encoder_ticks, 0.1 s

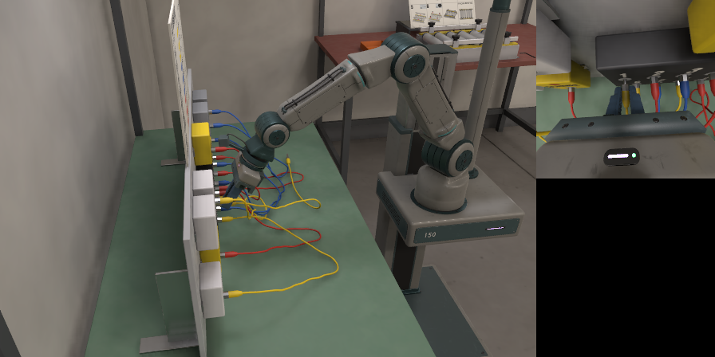R joints 66 29 -14 91 2 28 11, 191 -643 151, 2 -54 -84, -100 -2 -1, 13. Torso joints 414. Base. Camera 1192 -647 821, -85 9 -52, 13 99 -2
2801,2382,1886,3082,2070,2372,2169,13,414,0,0,2048

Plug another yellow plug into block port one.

2812,2406,1892,3044,2076,2378,2162,0,414,0,0,2048
